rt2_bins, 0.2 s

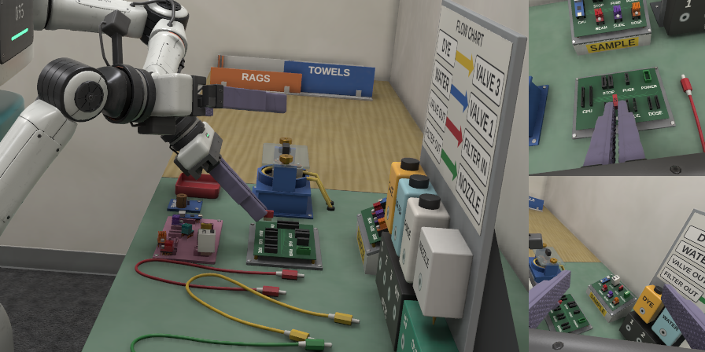R 471 -145 1138, 74 65 -18, 67 -70 24, 128. L 520 57 912, 71 -5 -71, -7 -100 0, 5. Base. Camera 430 -1187 1380, 7 95 -31, 100 -5 7

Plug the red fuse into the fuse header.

0 128 128 128 128 128 128 0 154 116 126 128 128 128 255 128 128 128
